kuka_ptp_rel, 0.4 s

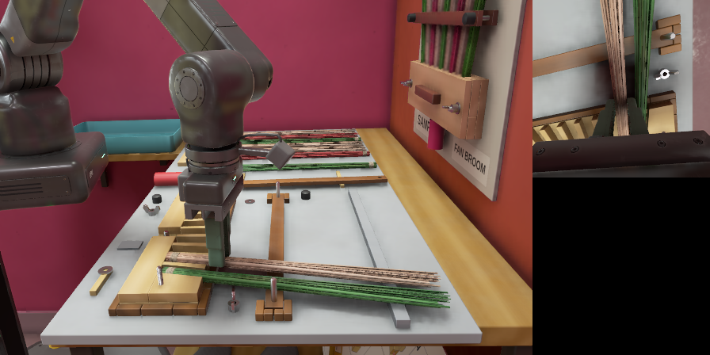R joints 44 57 76 -1 47 -25, 413 -438 54, -2 1 -100, -33 -95 0, 18. Torso joints 508. Base. Camera 406 -969 349, 13 93 -34, 99 -15 -4

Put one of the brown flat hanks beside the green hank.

PTP_REL {A1 0.00, A2 0.06, A3 -0.09, A4 -0.03, A5 0.18, A6 0.02}
GRIP(32.6)
